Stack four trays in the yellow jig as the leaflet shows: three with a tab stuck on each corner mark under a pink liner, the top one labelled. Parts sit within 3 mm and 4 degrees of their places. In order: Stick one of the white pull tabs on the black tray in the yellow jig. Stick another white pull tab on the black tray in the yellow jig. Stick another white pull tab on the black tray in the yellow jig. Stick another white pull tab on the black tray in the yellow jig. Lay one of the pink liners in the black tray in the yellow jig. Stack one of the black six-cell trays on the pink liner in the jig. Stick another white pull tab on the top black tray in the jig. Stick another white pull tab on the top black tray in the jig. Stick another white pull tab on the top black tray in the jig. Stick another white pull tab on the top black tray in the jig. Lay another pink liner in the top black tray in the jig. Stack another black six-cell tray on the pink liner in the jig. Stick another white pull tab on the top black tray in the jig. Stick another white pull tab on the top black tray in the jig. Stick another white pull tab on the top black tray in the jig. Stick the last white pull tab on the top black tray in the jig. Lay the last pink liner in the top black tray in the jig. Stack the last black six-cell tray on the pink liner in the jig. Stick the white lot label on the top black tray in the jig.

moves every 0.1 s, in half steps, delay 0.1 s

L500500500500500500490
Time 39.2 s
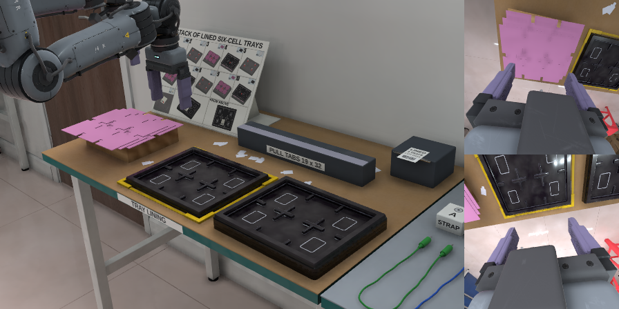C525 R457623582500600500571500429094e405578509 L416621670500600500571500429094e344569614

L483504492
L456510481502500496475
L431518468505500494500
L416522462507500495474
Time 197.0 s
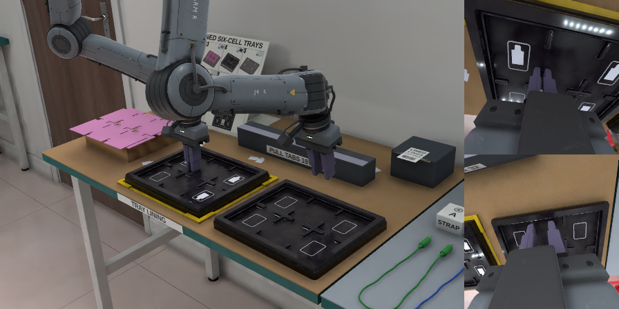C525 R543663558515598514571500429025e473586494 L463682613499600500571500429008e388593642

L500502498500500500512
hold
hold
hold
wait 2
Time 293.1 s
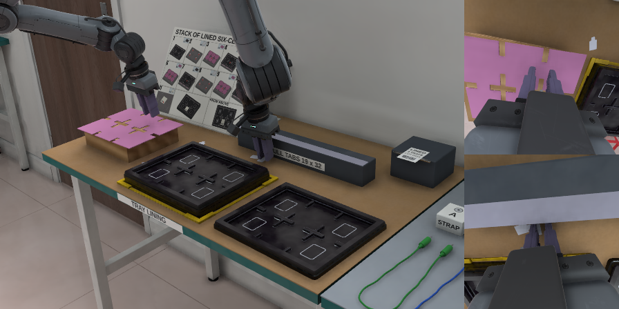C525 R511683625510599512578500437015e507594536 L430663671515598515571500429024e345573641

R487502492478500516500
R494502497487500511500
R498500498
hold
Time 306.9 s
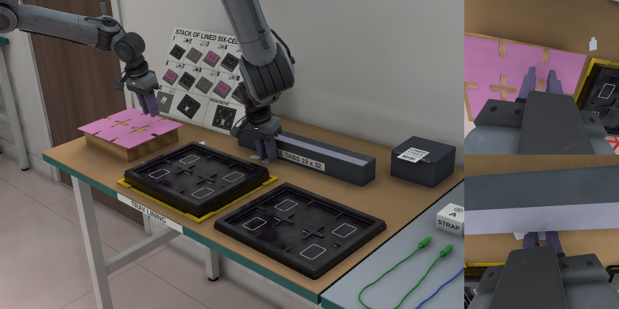C525 R515684627515597517580499440019e512592536 L430662671515598515571500429024e345573641

R505504494
R505504494
R503504494
R502504496
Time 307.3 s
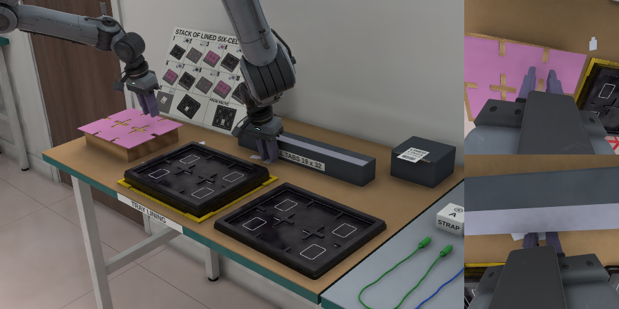C525 R516684626515597517580499440019e513592535 L430662671515598515571500429024e345573641

hold
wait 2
R498504498500500502496
R500504498504500500509
R500502498513500493500
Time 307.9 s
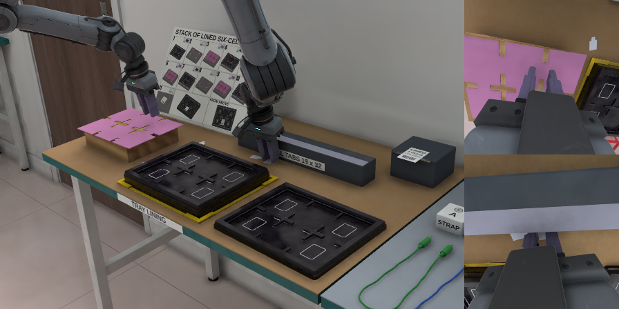C525 R516684626514597518580500440019e513592535 L430662671515598515571500429024e345573641

R498502498520500486500
R498500498524500483500
R498502498524500483500
R498502498522500484500
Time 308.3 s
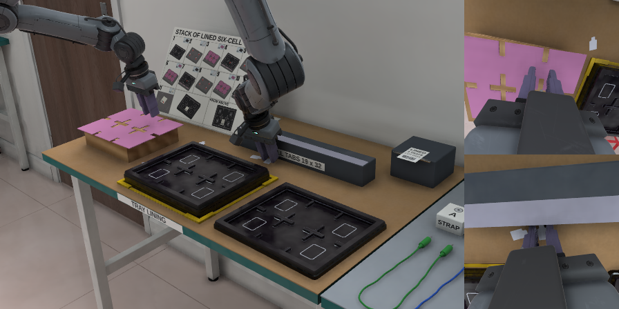C525 R516684626524592532580500440019e518590530 L430662671515598515571500429024e345573641

R498502496520500486500
R498502498513500491500
R500502498
R500492500500500500500
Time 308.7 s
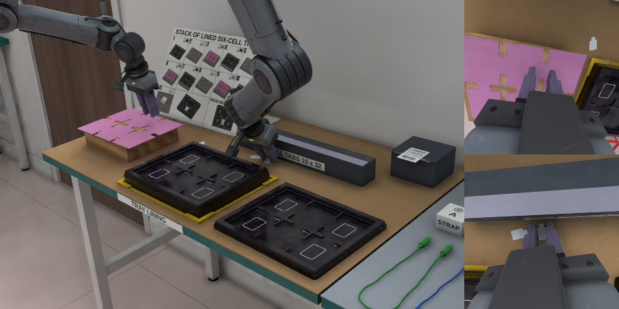C525 R516683626532585543580500440019e519590528 L430663671515598515571500429024e345573641

R500476498
R498452498e524488485
R496434496
R495426493
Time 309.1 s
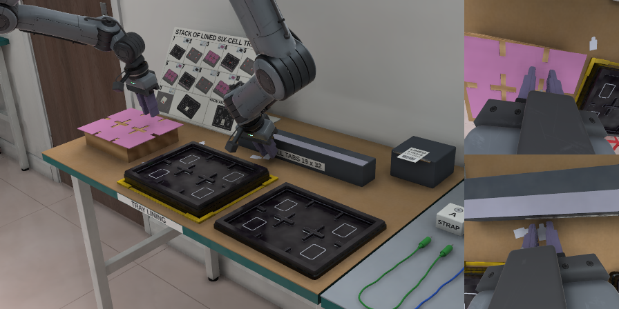C525 R515676625532585543580500440019e523588525 L430662671515598515571500429024e345573641

R489432487498502502500
R482452478496504504500
R474476467494506503500
R458498447491508505500
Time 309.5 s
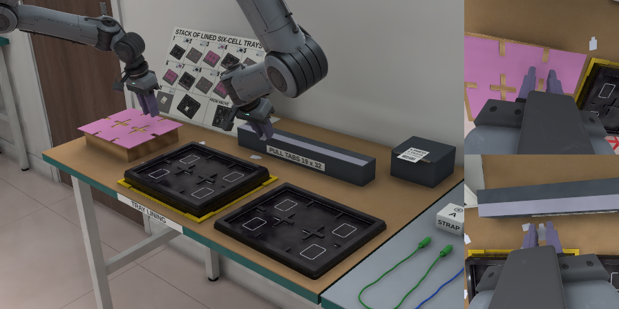C525 R513663621531586540579500438019e525586520 L430662671515598515571500429024e345573641

R445512432491510507500e496498481
R440518425489510509500e496498481
R444520427489510509500
R451526436491510509500
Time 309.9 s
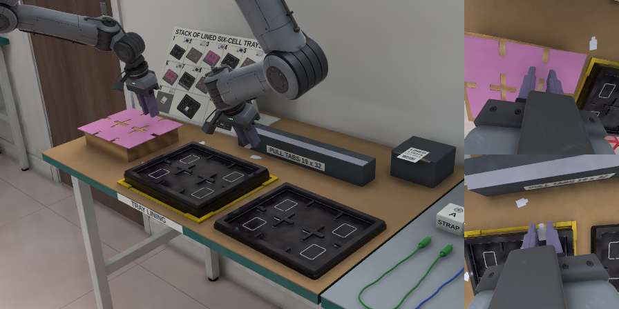C525 R500665606528591531574500433019e524586515 L430663671515598515571500429024e345573641

R459530449493508507500
R474532467496504504500
R486530484498502502500
R495518493
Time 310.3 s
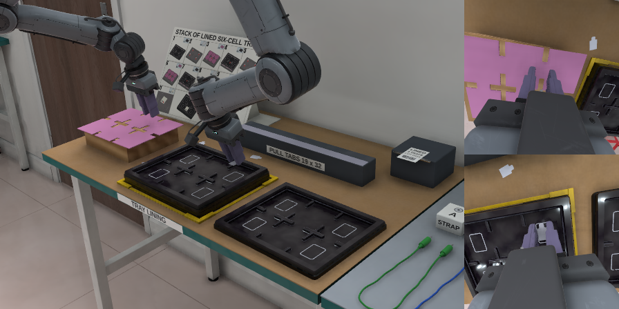C525 R493672597526593526571500429019e520587513 L430662671515598515571500429024e345574641

hold
hold
R500500500
R500502500498500500507
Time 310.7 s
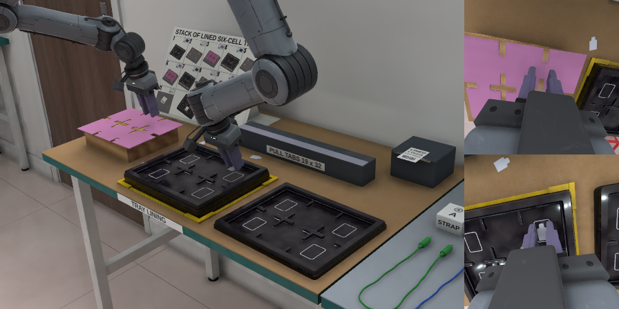C525 R492673596525593526571500429019e519587513 L430662671515598515571500429024e345573641

R500514500
R500524500
R498522500
R500516500
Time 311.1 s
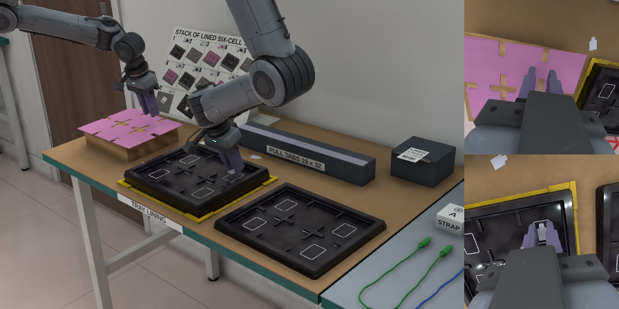C525 R492677596526593525570499429019e517588513 L430662671515598515571500429024e345573641

R500510502
R500506500500500500510
R500502500500500500506
hold
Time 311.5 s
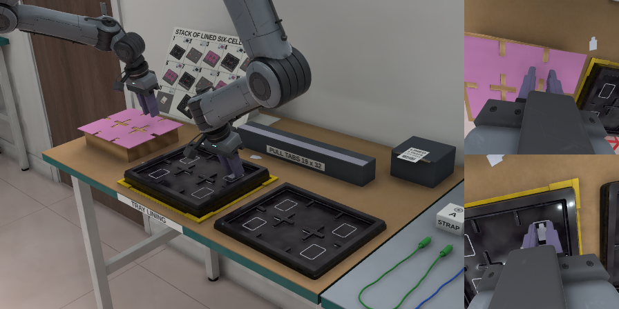C525 R492679596526593525571500429019e517588513 L430662671515598515571500429024e345573641

hold
hold
hold
R500500500500500502500
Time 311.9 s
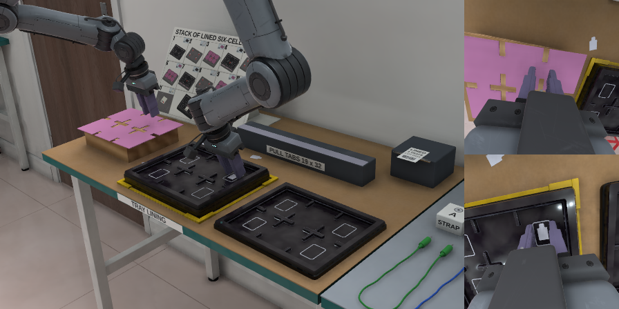C525 R492679596526593525571500429029e517588513 L430662671515598515571500429024e345573641

R496500498491500509500
R491498493482500516500
R489496493480500520500
R493496491480500520500
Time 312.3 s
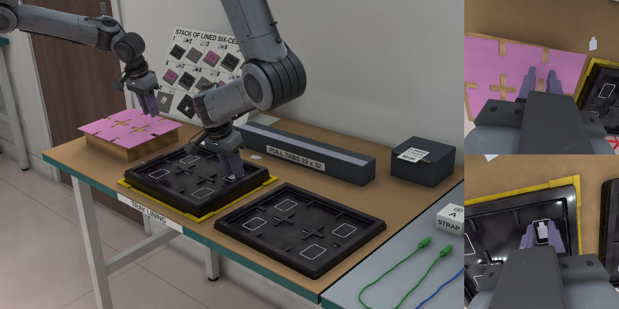C525 R491678596518597517571500429025e510589509 L430662671515598515571500429024e345573641

R497498494489500513500
R498500496
hold
R502500500500500500488
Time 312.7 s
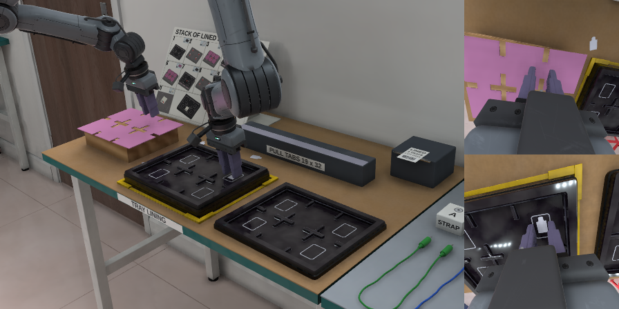C525 R490678594510599510571500429025e504590507 L430662671515598515571500429024e345573641

hold
hold
hold
hold
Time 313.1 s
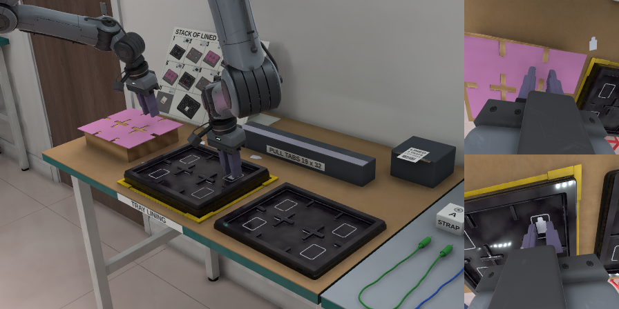C525 R490678594510599510571500429013e504590507 L430662671515598515571500429024e345573641

hold
R500500502498500502500
R500504504489500511500
R500510502480500518500
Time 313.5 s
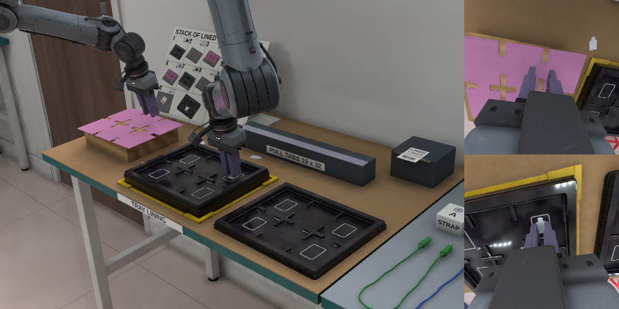C525 R491678595506600506571500429013e499591508 L430663671515598515571500429024e345573641

R496516498484500514500
R498516496e489504513
R502510496
hold
